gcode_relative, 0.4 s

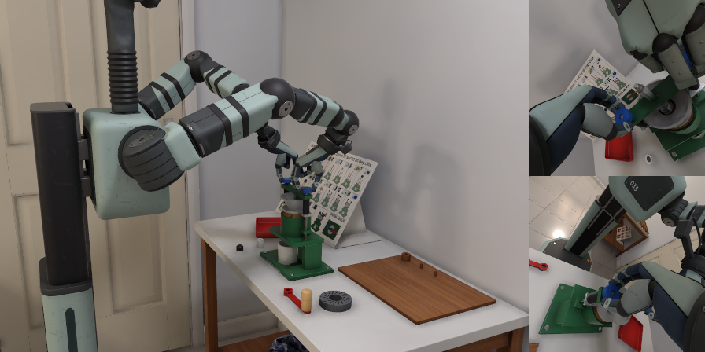R 514 -45 245, -1 0 -100, -89 45 1, 22, tips 13 22 104, 20 56 105, 6 58 105, -9 35 47. L 512 73 246, 0 0 -100, -99 -12 0, 23, tips 13 -21 105, 20 -56 105, 5 -57 105, -9 -36 47. Base. Camera -131 -1227 609, 39 89 -24, 92 -40 0

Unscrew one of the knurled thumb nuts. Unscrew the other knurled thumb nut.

T1 G91 G1 X-0.3 Y2.1 Z-0.6 A-0.5 B-0.3 C-40.6 S25.9
T1 M100 (thumb) 0.4 -5.9 1.2
T1 M100 (index) 0.3 4.3 1.1
T1 M100 (middle) 0.1 4.1 1.1
T2 G91 G1 X0.2 Y0.5 Z-0.4 A0.1 B0.0 C-40.8 S26.0
T2 M100 (thumb) -0.5 5.5 0.5
T2 M100 (index) 0.5 -4.9 0.4
T2 M100 (middle) 0.0 -4.1 0.2
